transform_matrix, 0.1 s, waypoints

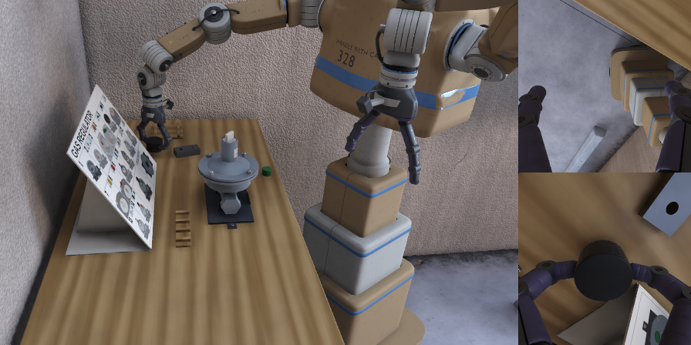R 459 -498 30, 1 -1 -100, -26 96 -1, 45, tips 0 -33 131, 0 29 131. L 398 293 321, 0 0 -100, 0 -100 0, 126, tips 0 75 146, 0 -74 147. Base. Camera 1068 724 714, -57 -66 -49, -77 63 5
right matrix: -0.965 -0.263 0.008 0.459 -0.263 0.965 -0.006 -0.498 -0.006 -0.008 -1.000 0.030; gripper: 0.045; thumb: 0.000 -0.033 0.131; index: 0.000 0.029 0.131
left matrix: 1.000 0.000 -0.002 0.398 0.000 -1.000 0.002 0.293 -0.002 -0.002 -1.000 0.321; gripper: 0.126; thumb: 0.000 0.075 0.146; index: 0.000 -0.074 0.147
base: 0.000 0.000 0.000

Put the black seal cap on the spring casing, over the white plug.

right matrix: -0.892 -0.453 0.008 0.458 -0.453 0.892 -0.003 -0.479 -0.005 -0.006 -1.000 0.071; gripper: 0.030; thumb: 0.000 -0.021 0.126; index: 0.000 0.012 0.124
left matrix: 1.000 0.000 -0.001 0.398 0.000 -1.000 0.001 0.292 -0.001 -0.001 -1.000 0.321
base: 0.000 -0.001 0.001
